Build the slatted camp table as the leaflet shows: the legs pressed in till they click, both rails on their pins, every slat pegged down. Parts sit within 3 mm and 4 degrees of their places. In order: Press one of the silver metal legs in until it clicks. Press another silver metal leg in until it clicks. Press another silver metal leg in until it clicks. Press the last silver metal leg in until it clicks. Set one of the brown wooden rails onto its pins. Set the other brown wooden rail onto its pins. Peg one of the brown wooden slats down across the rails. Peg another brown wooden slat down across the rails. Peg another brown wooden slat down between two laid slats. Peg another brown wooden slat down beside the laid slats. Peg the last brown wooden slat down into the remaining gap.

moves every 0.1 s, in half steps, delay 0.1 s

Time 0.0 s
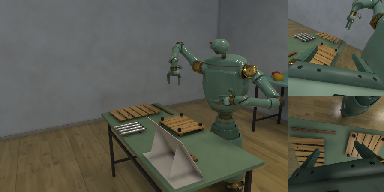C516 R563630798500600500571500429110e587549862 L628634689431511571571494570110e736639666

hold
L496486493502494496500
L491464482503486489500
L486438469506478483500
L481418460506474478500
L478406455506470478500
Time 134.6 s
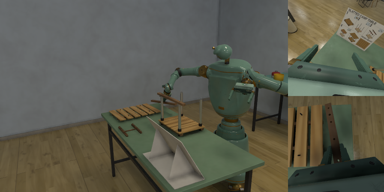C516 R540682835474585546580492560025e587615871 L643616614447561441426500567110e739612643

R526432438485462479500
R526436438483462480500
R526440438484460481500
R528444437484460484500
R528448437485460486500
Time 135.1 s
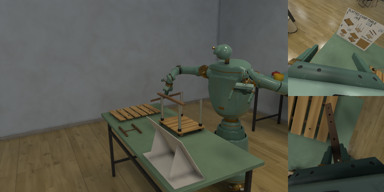C516 R546665819478594526554490584025e587610872 L643617614447561441426500567110e739612643

R528452437486460488500
R526452438485458490500
R526454438483458491500
R527458440484458493500
R528462441484458493500
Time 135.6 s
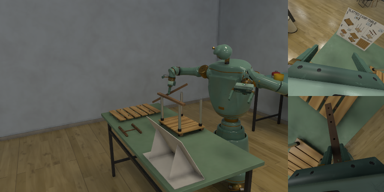C516 R553653803483598505519498598025e583613868 L643616614447561441426500567110e739612643

R528462441485458495500
R526464442486458497500
R526466442485458498500
R526468445486458499500
R527468447486458499500
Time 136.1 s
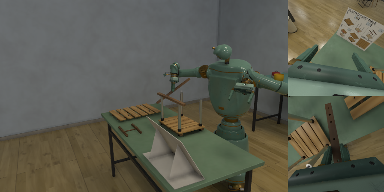C516 R560643787489598486481512597025e578618860 L643617614447561441426500567110e739612643

R527468447485458502500
R526472450485458502500
R526474450484458505500
R526474450484458505500
R527474451484458505500
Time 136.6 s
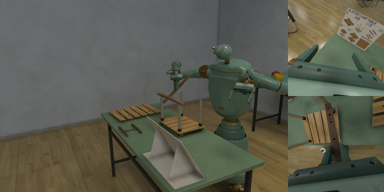C516 R566636773496595470446523581025e573622851 L643616614447561441426500567110e739612643

R527476451485458506500
R526480454486458508500
R526480454485460509500
R527482456485460509500
R526484457485460509500e493516460
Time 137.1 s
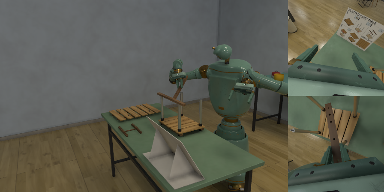C516 R573630761504590458419527551025e569628839 L643617614447561441426500567110e739612643

R525484460485458509500e494518459
R525486460486460511500
R526488461484460512500
R526490461484460512500
R525492464485460514500e503520459
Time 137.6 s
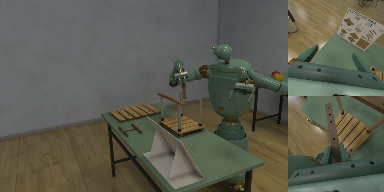C516 R580627750513585449404523514025e567633826 L643617614447561441426500567110e739612643

R525494464485462514500e503516461
R526496466485462514500
R526500466483460515500
R524502467483460515500
R525508469485464514500e515526466
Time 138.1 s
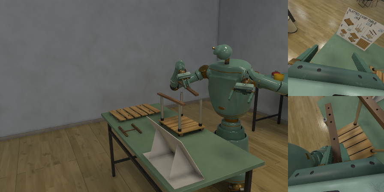C516 R586626740522579444403510476025e569639815 L643617614447561441426500567110e739612643

R524520474490476511500e514526477
R520528479494488506500e519532484
R513524487497494502500
R508512493
R503504498
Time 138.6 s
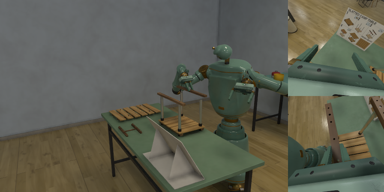C516 R591631734528577442410500457025e573647809 L643616614447561441426500567110e739612643

hold
R501500502
hold
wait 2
R498504497
R496508493
